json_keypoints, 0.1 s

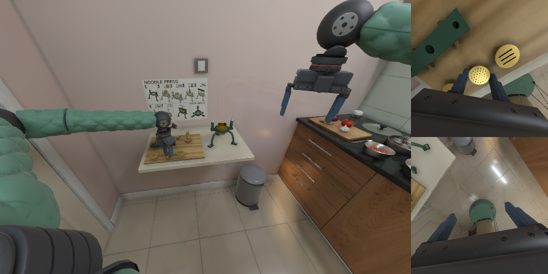R 616 -80 362, 0 0 -100, 0 -100 0, 110. L 613 485 24, 0 0 -100, -28 -96 0, 46. Camera 142 39 534, 76 34 -55, 41 -91 0
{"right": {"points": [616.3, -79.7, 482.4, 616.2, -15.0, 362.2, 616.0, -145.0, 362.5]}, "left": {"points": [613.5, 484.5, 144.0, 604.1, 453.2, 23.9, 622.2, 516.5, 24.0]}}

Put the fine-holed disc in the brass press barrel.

{"right": {"points": [616.0, -79.9, 482.4, 616.0, -15.1, 362.3, 615.8, -145.1, 362.5]}, "left": {"points": [617.1, 482.2, 153.1, 609.0, 455.6, 33.0, 624.4, 509.4, 33.1]}}
